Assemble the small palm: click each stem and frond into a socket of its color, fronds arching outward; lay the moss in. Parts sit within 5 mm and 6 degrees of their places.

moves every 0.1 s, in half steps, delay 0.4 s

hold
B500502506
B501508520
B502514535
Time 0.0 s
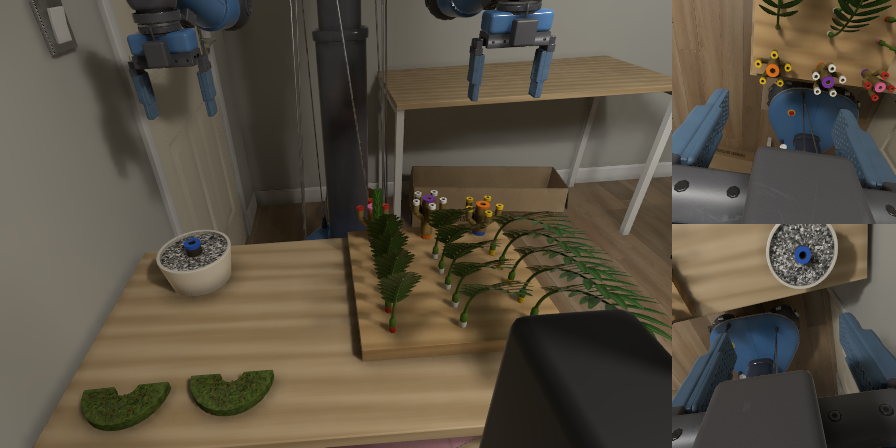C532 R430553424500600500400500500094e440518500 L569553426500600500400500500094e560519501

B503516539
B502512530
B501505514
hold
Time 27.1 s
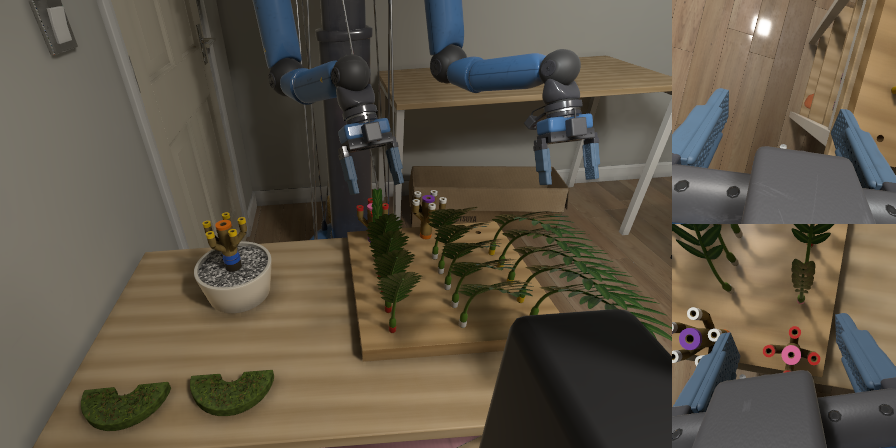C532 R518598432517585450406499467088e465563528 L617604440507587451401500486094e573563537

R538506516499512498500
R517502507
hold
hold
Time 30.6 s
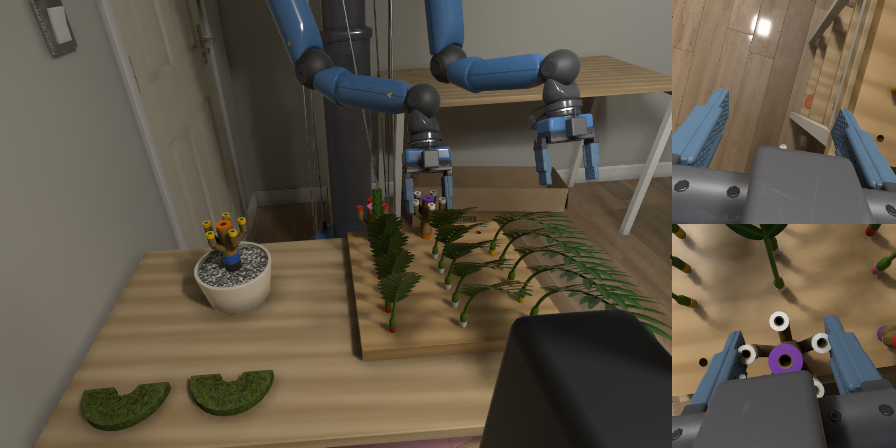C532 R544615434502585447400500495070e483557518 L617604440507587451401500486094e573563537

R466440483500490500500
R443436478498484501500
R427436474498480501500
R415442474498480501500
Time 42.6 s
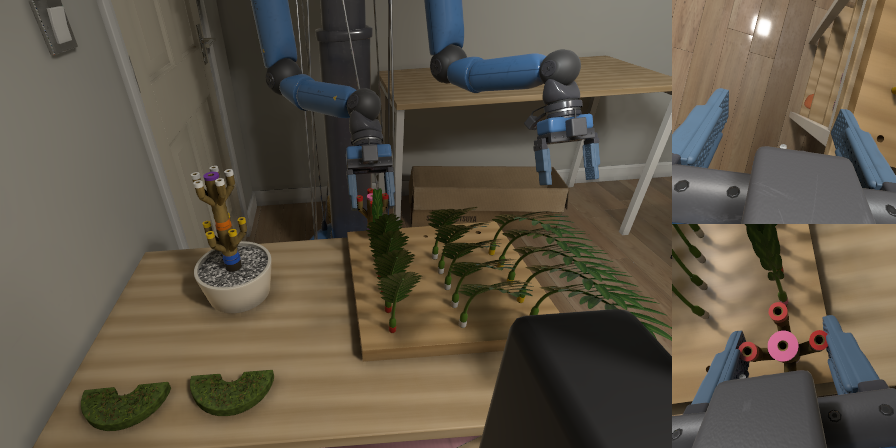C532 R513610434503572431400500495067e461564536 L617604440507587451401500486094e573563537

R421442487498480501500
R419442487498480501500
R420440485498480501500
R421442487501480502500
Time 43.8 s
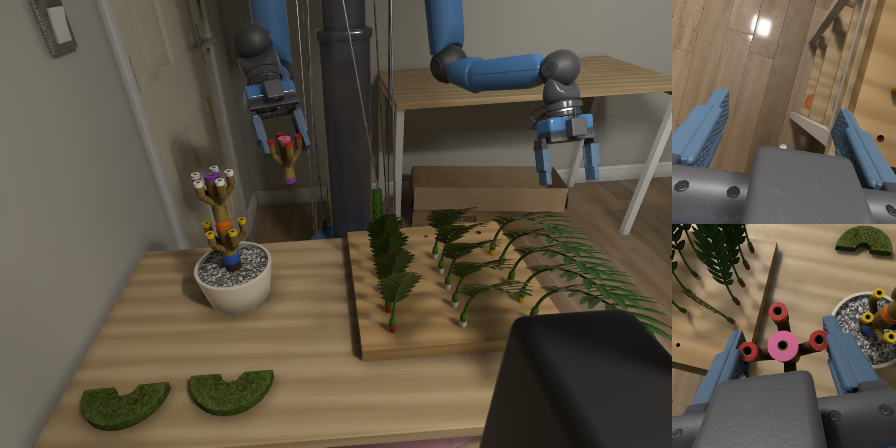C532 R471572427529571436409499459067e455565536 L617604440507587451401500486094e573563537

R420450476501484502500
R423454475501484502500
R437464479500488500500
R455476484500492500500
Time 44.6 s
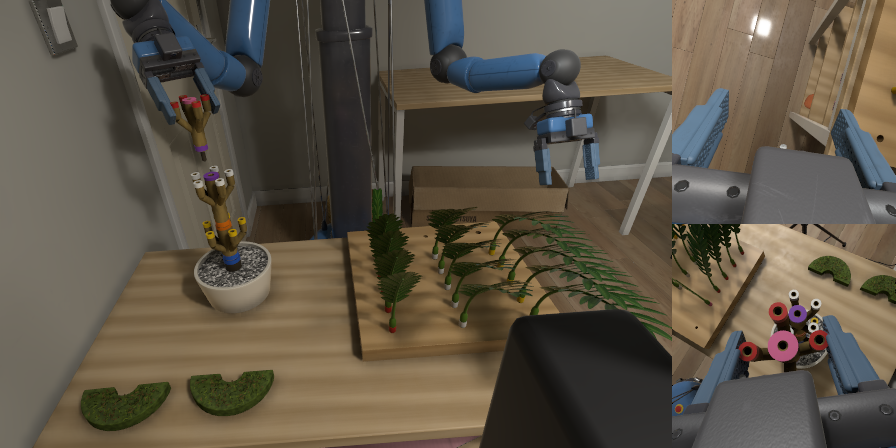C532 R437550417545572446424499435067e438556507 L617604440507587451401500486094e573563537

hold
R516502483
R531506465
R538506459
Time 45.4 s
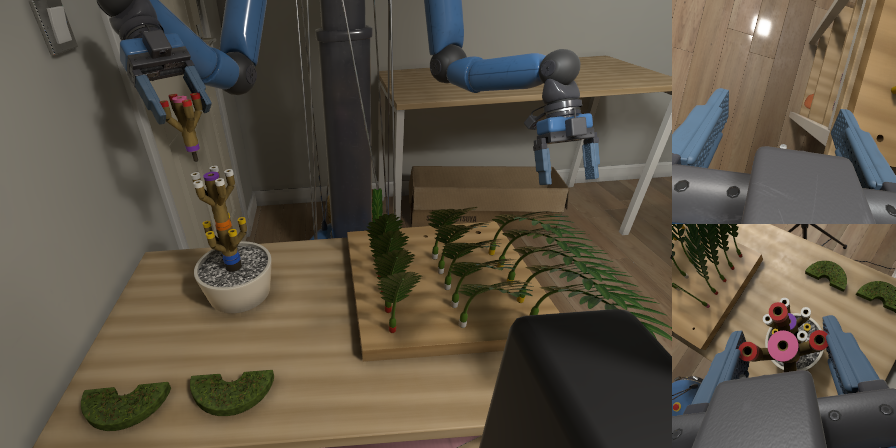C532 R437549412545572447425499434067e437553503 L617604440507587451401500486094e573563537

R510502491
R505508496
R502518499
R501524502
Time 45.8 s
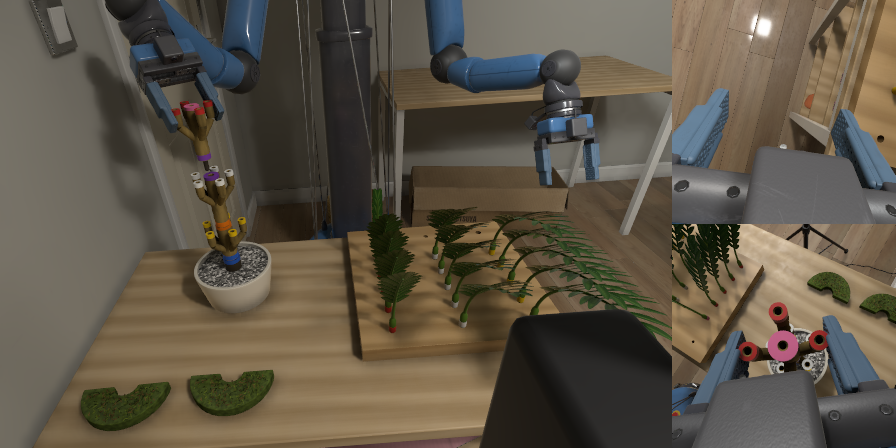C532 R443550405545572447425499434067e439552499 L617604440507587451401500486094e573563537

R499526502
R498526501
R500526500
R501530502
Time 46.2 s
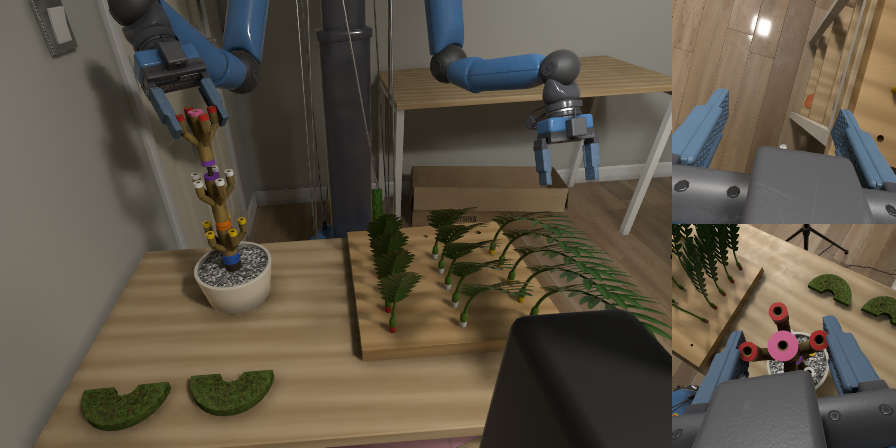C532 R445553404545572447425499434067e440552499 L617604440507587451401500486094e573563537

R500540500
R499548498
R499552498
R498554501
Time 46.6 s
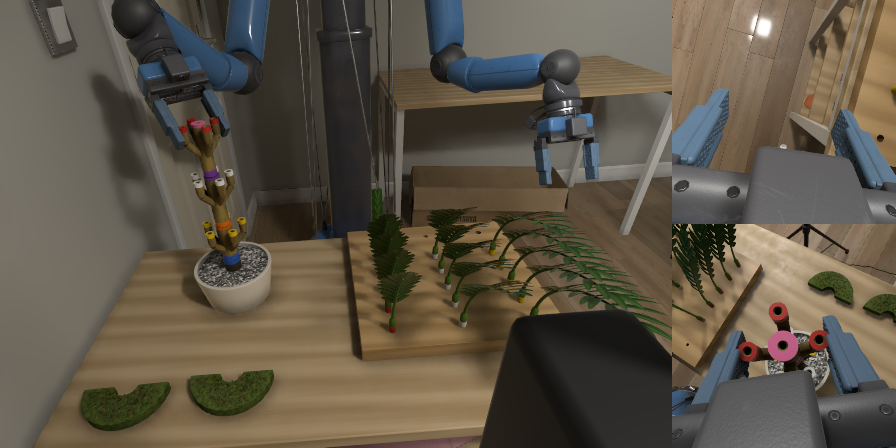C532 R444557404545571447425498434067e441553501 L617604440507587451401500486094e573563537

R498552501
R500540500507500504500
R500526500
R498512501
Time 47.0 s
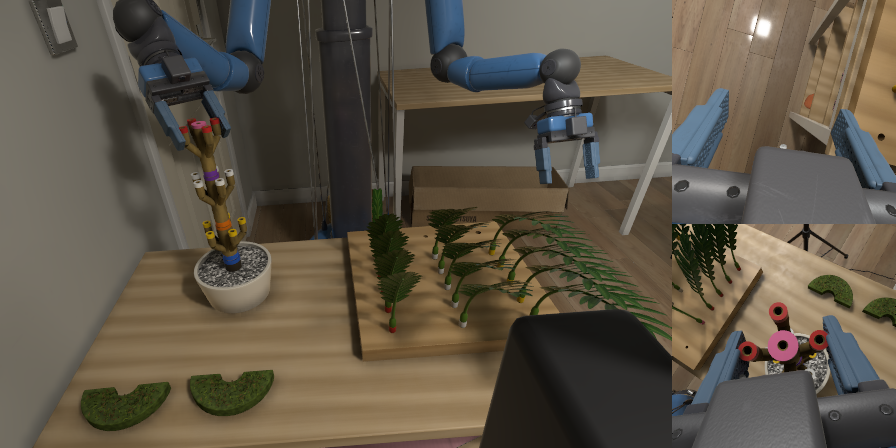C532 R445557404546570445425498434067e441553502 L617604441507587450401500486094e573562537

R498500501
hold
hold
hold
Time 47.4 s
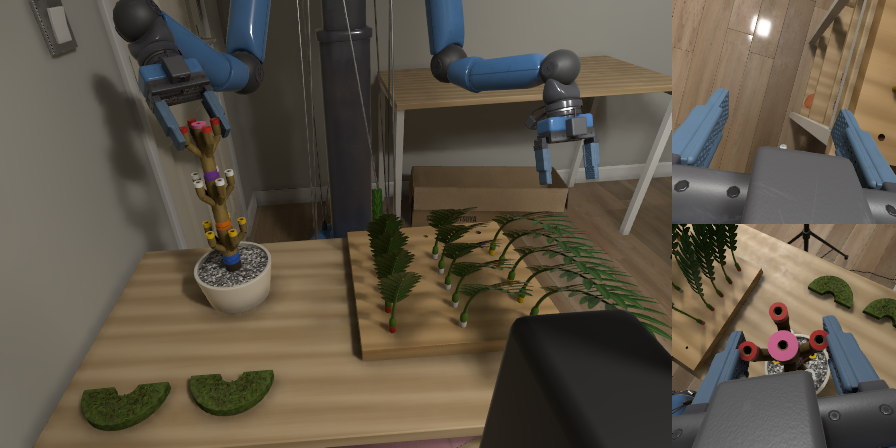C532 R445557404546570445425498434067e441554502 L617604441507587451401500486094e573563537

R499500502
hold
hold
R499502502502500501518
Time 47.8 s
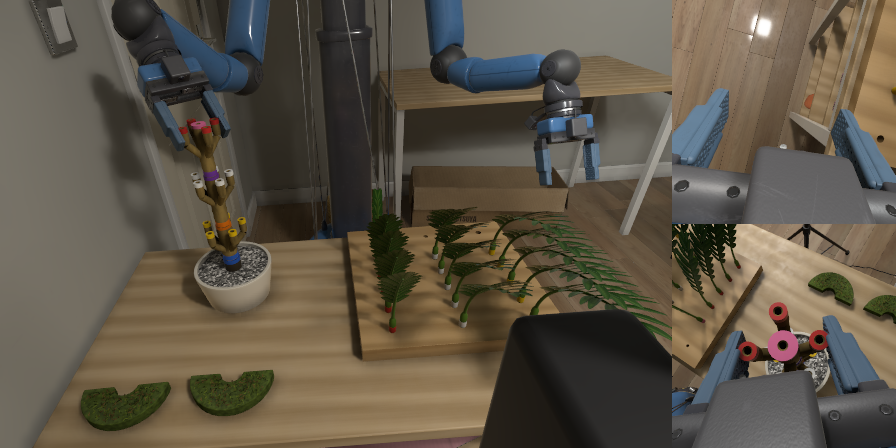C532 R445557404546571447425499434067e441554501 L617604440507587451401500486094e573563537

hold
hold
hold
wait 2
R496488507
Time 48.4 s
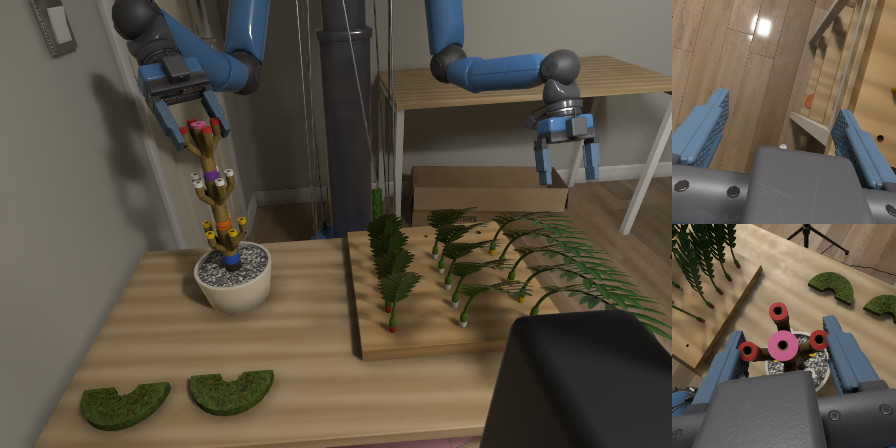C532 R445557404546571446425499434068e441553501 L617604440507587451401500486094e573563537

R485470519
R483460526
R491462524498502501500
R514464525498510499460
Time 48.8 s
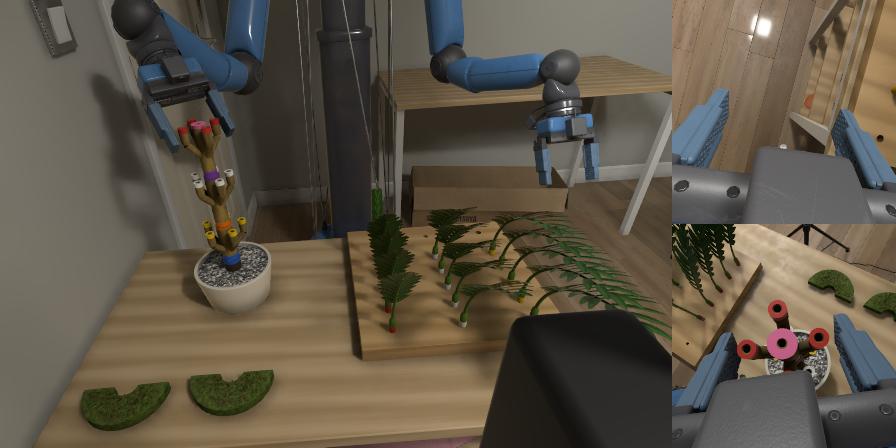C532 R444557404545572447425499434085e441553501 L617604440507587451401500486094e573563537

R544466528497520497460
R572476530494526495460
R590492529493530496500
R594512526493530496500
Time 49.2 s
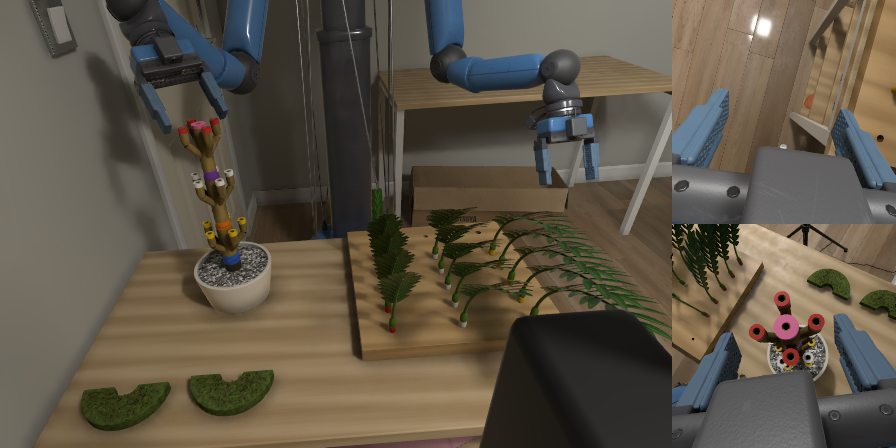C532 R442550408545572446424498435085e439553501 L617604440507587451401500486094e573563537

R590532521494528495460
R585550518494524495463
R579562513493522496500
R577568512493522498500
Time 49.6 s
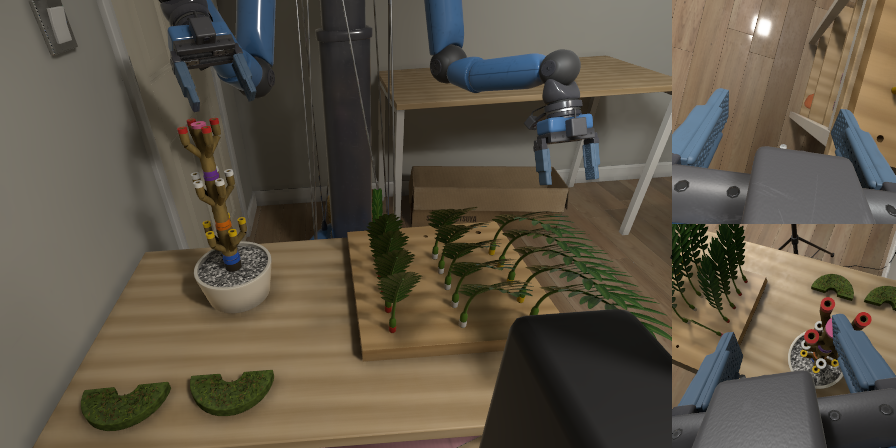C532 R456545415535569436413498450075e448558510 L617604440507587451401500486094e573563537

R574570511495522497500
R574570511495520497500
R574570511496520499500
R574570511496522499500
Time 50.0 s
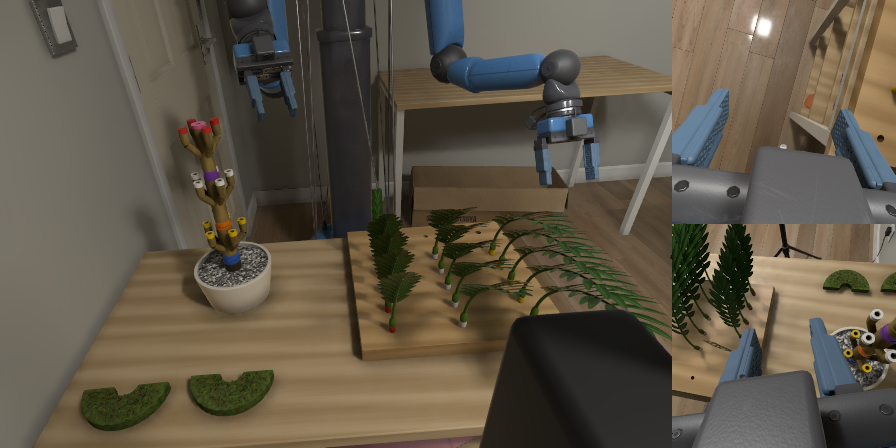C532 R475555419523564427405499469045e456563527 L617604440507587451401500486094e573563537

R574568511493524498500
R574566511493524498500
R572564511493524498500
R562556510496520499500
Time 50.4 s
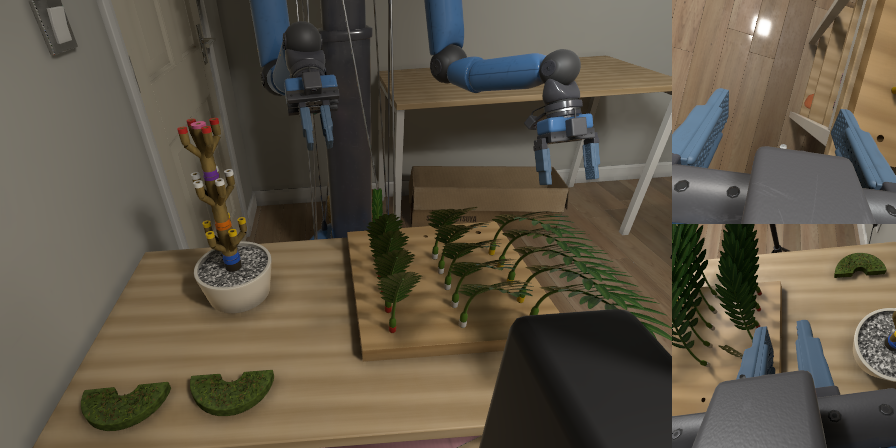C532 R491571421512561422401499485024e458565536 L617604440507587451401500486094e573563537

R548544506498516499500
R530528503498510499500
R511512503
hold
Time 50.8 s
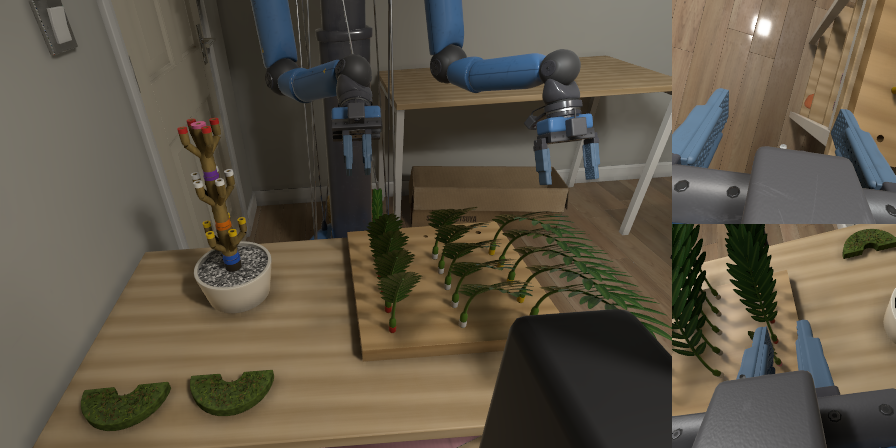C532 R508586423497557418400499503024e462564534 L617604440507587451401500486094e573563537

hold
hold
R500502500 L500504500
R500512500e502512499 L500514500e500512500
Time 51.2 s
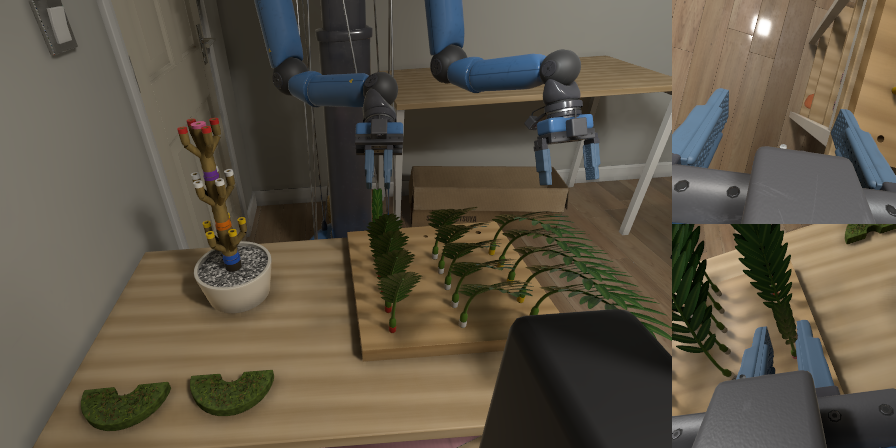C532 R515593424491555417401500511024e466563531 L617604440507587451401500486094e573563537

R500528500e502530499 L500526500e499530498
R500540500e502540499 L500538500e499540498
R500548500e502542499 L500548500e500542500
R500550500e500540500 L500552500e500542500
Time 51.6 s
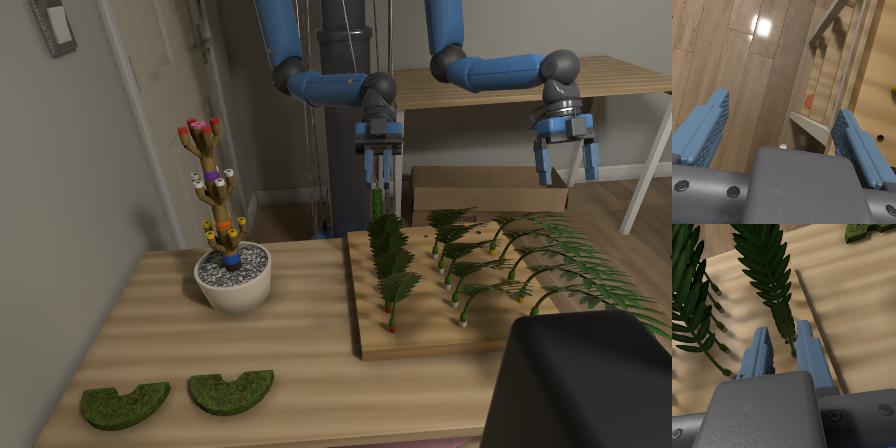C532 R515593425491556417401500511024e466564532 L617604440507587451401500486094e573563537

R500546500e500540500 L500546500e500540500
R500538500e502540499 L500538500e500540500
R500536500e502540499 L500536500e500540500
R500536500e500540500 L500536500e500540500
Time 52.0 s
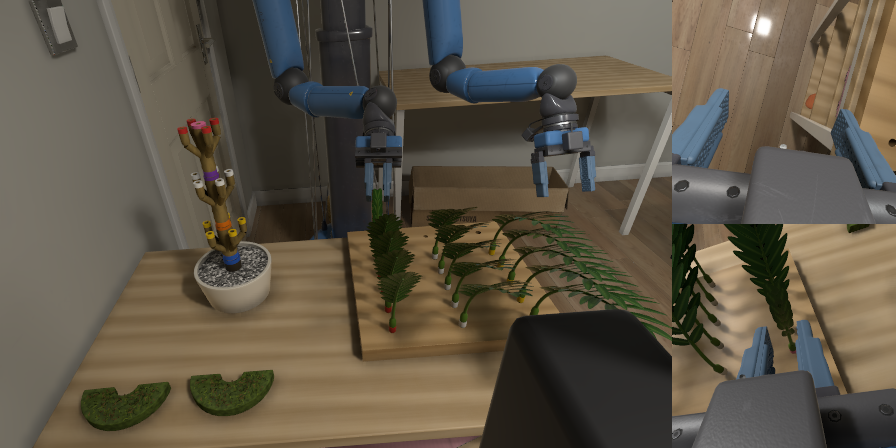C532 R515601425491556417401500511024e466571531 L617613440507587451401500486094e573570537

R500538500e500540500 L500538500e500540500
R498540501e500540500 L500540500e500540500
R498540501e500540500 L500538500e500540500
R500536500e502540499 L501536502e500540500
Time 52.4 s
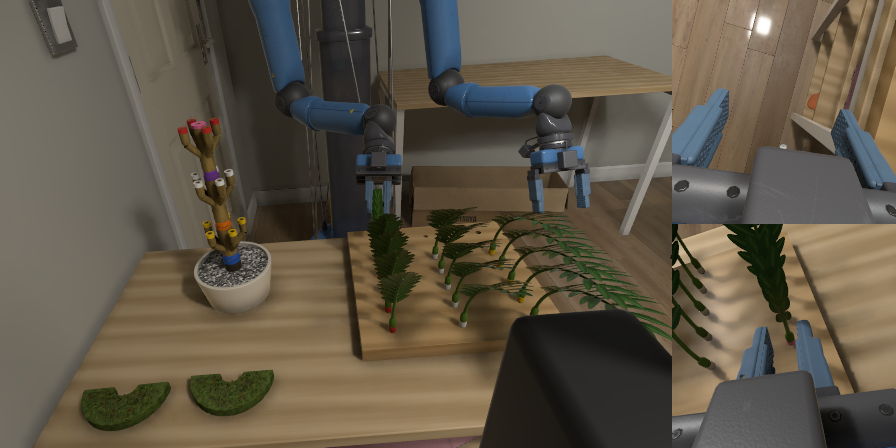C532 R515611424491556417401500511024e466580531 L617623440507587451401500486094e573579537

R500528500e502540499 L499528502e500540500
R500514500e502526499 L498514501e499526498
hold
hold
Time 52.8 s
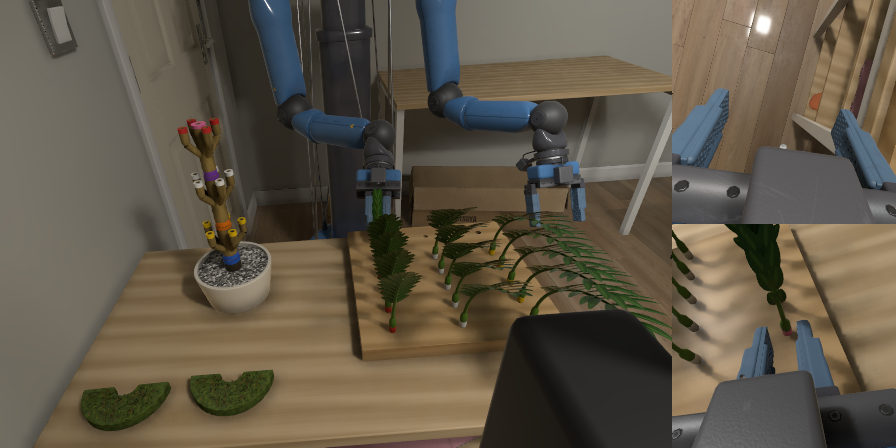C532 R515620424491556417401500511024e466589532 L617631440507587451401500486094e573588537

R501500502
hold
L500502500
R499508490
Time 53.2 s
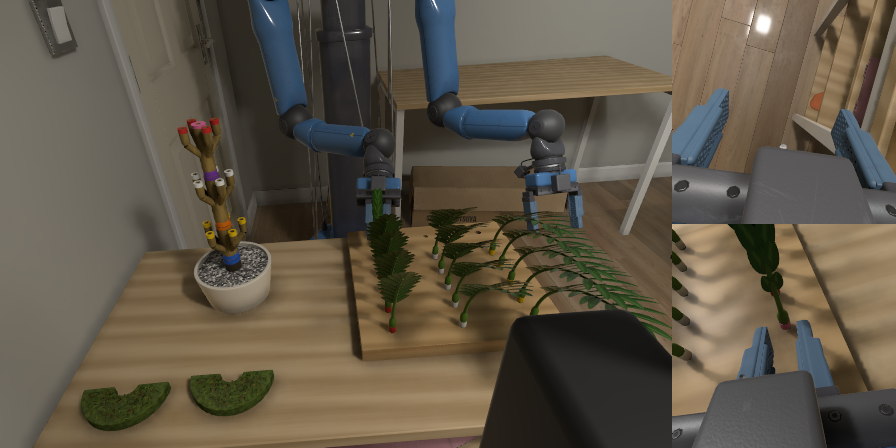C532 R515624424491556417401500511024e466595531 L617635440507587451401500486094e573594537

R497516476
R496520468
R497520470
R496518474501502502500
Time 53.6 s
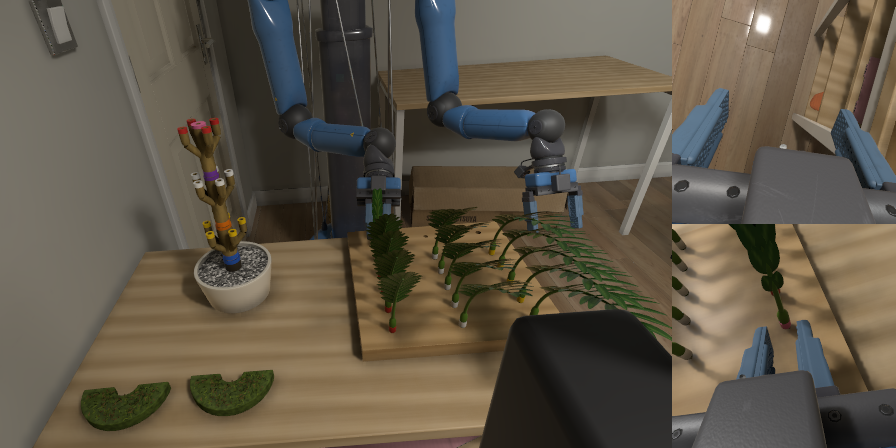C532 R515624425491556417401500511024e466595531 L617635440507587451401500486094e573594537

R498514480
R498508488500500500500
hold
R500500500
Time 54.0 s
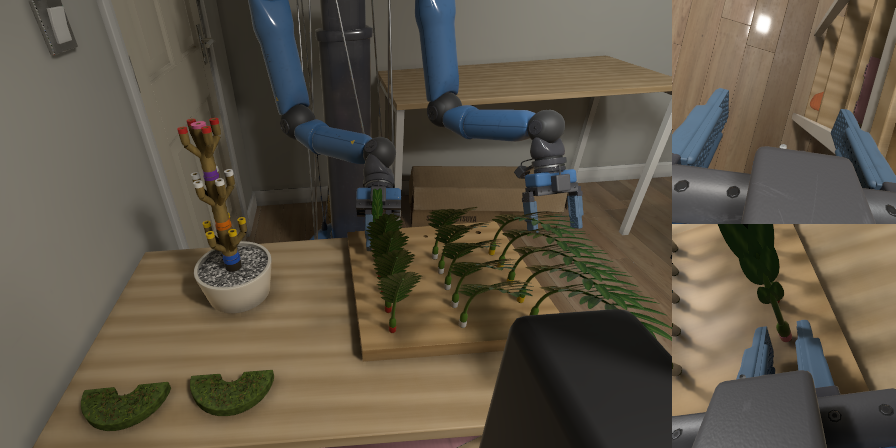C532 R515628418491556417401500511024e468594528 L617635440507587451401500486094e573594537

R500500500500500500476
hold
hold
hold
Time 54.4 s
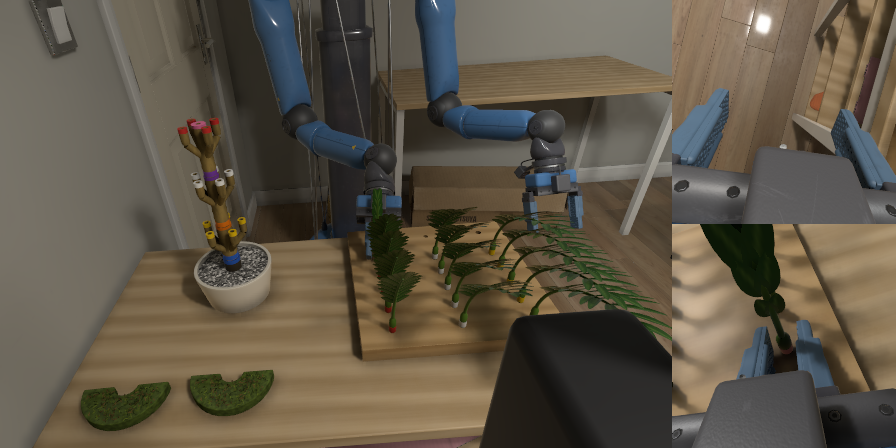C532 R514630415490556417401499511024e470593526 L617635440507587451401500486094e573594537

hold
hold
hold
hold
R500478500 L478484496498500499500
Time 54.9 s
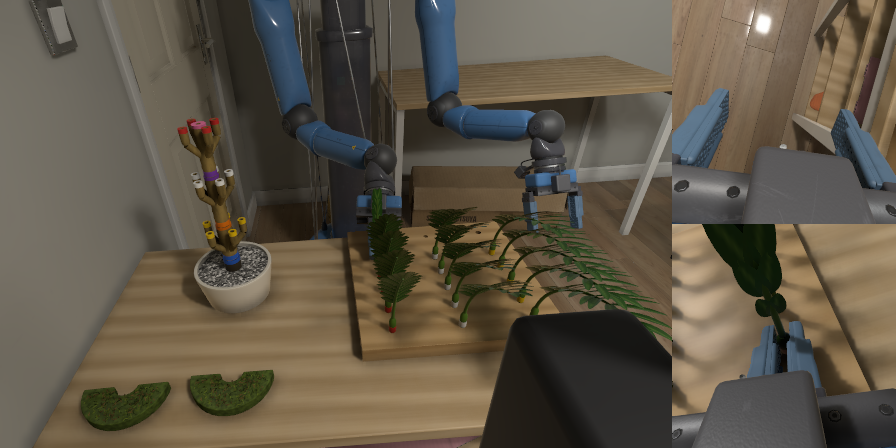C532 R514630415490556418401499511011e470593526 L617635440507587451401500486094e573594537

R500454500 L453466489496500499460
R496442501 L428456484491502499460
R492440500500498500500 L410458479489502499460
R473432502500492500500 L399466478487502500460
R455424503500488500500 L397474477487504498460
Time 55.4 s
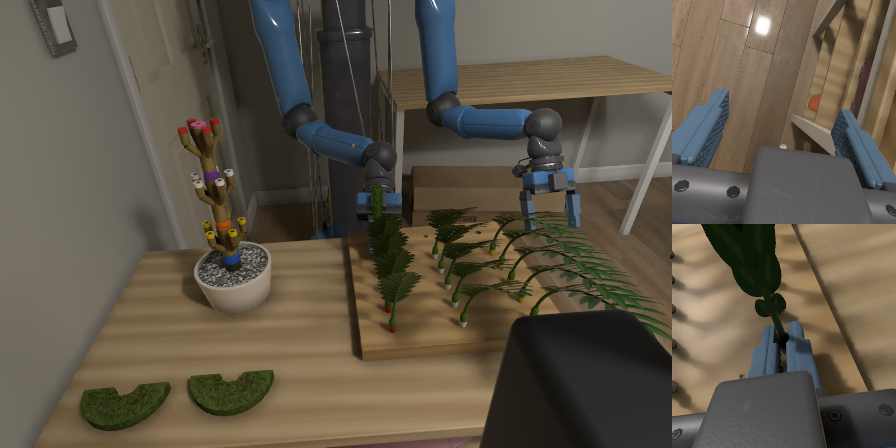C532 R514626415490556418401499511010e470593526 L614633439508586450401500486094e572594538

R440418504500486500500 L395482478485504498464
R434418501500484500500 L395488478485502500500
R430418503500482500500 L394488476487502500500
R429418501500482500500 L394488474487504500500
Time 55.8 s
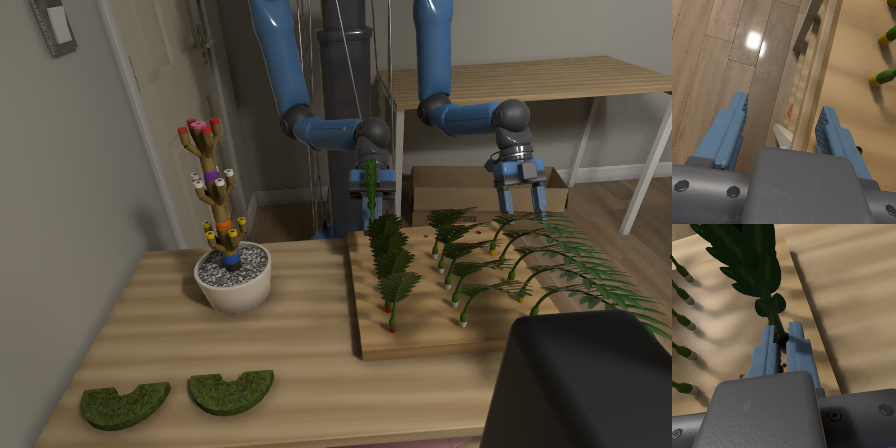C532 R510612416494556417400499507010e468594527 L594625435508582443401500487055e567595542

R429420501500482500500 L396484473487504500500
R431418500500482500500 L398482473487504500500
R432416502498484501500 L396478469485504500500
R432416504500484500500 L398476466485504500500
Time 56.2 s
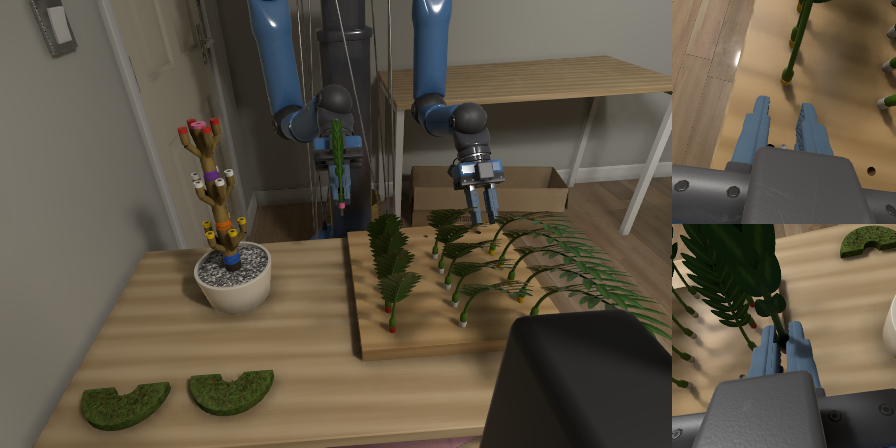C532 R495594416505556417400500494010e462595530 L570622429508575435401500489026e563595546

R435416505500484500500 L398478466487504500500
R435414505501482502500 L399482464489504499500
R434414503501482502500 L400488461489504499500
R434416501500482500500 L405492462489504499500
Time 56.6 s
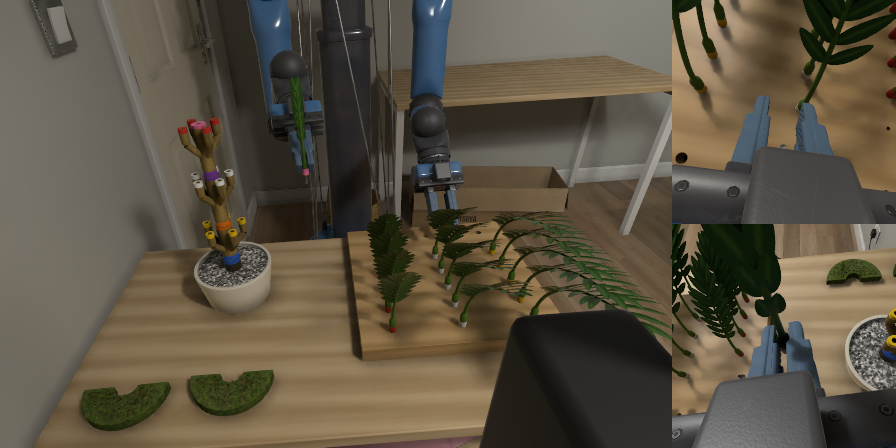C532 R480576417516556419402500481010e459594526 L547617423506568427400500491026e560595543

R430422496500482500500 L424496469492502500500
R424428490500482500500 L445498477494502500500
R418442479500480500500 L471500488
R420458470500478500500
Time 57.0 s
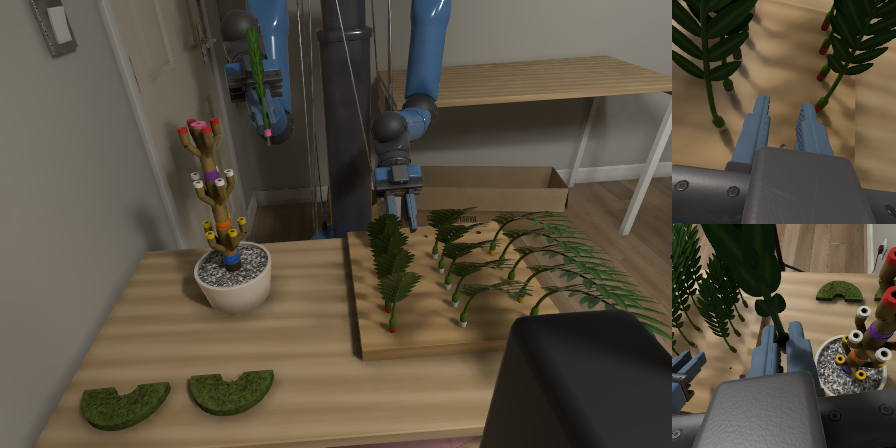C532 R466556418527556422405499467010e454590511 L525614415505561421400500494026e554593534

R439478464499482498500 L500500500
R465492460500490500500
R495502462500496500500
R513506469
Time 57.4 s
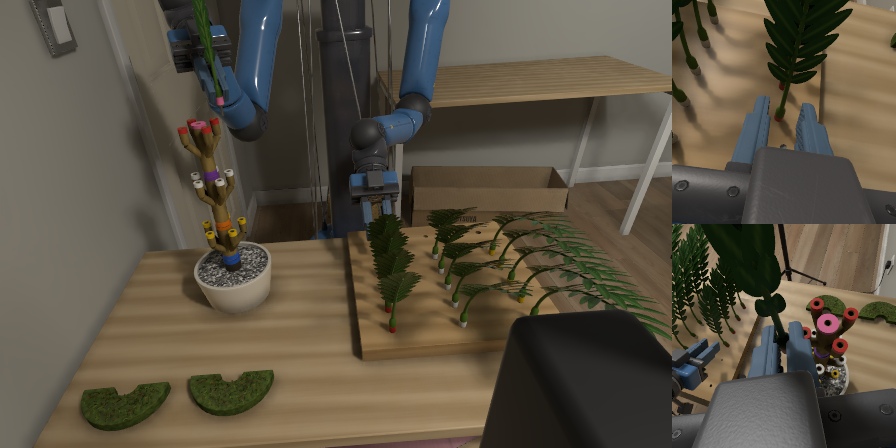C532 R448542415538556427412499453010e440581495 L515614410505558419400501495026e549591528

R513504481
R505500494
hold
hold
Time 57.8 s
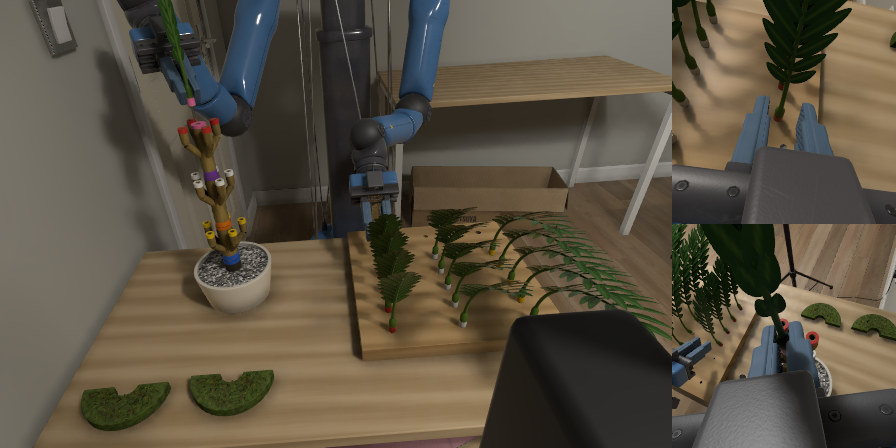C532 R442541406544556430415500447010e433575489 L515614410504558419400500495026e549591528

hold
R502502499 L501508489
R502506499 L501516477
R499510498 L500516473498498501500
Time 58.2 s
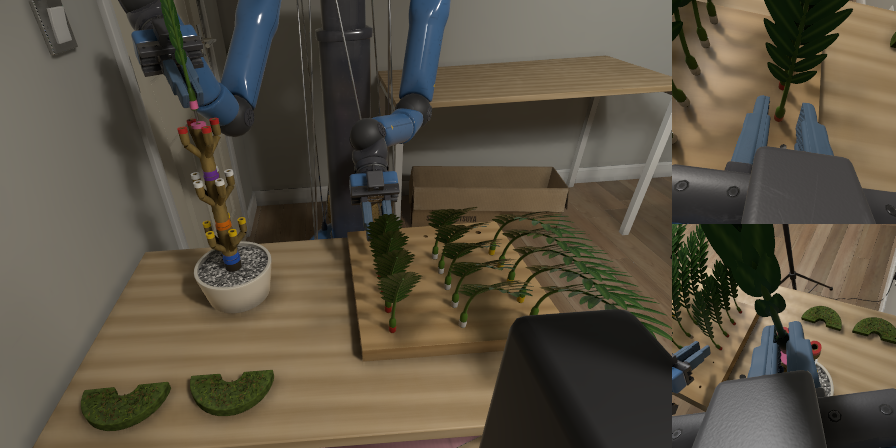C532 R443541405544556430415500447010e434574488 L515614410504558419400500495026e549591528

R499514498 L501516477
R500516500 L500514479
R501518502 L500510481
R501522502 L502510485
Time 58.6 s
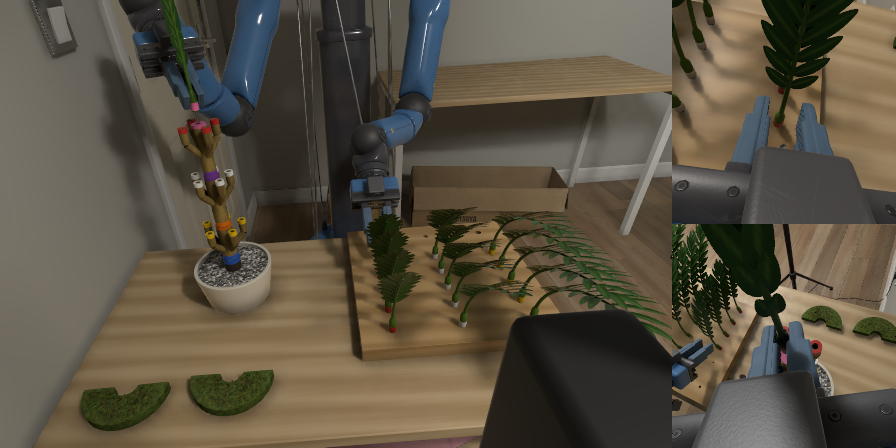C532 R444542405544556430415500447010e434575489 L515616407504558419400500495026e548590527

R501526502 L501508489
R500528500 L500504494
R499540498
R499546498
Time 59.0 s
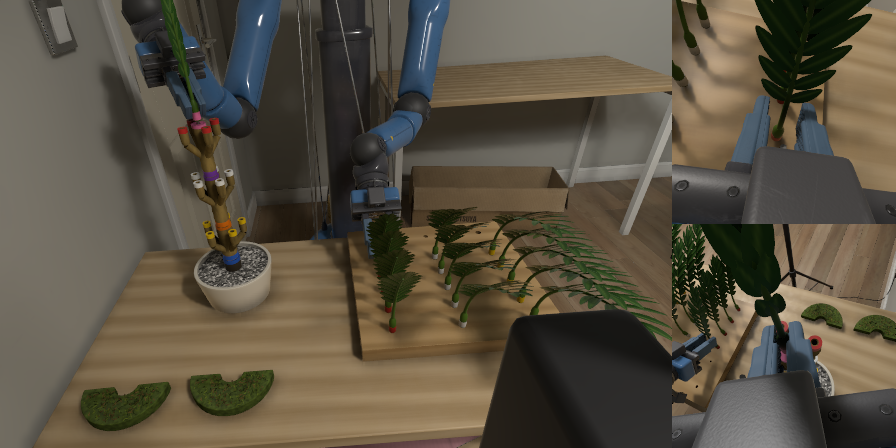C532 R444546405544556430415500447010e435577491 L515619403505558418400500494026e547589523

R499552498
hold
hold
R499540496
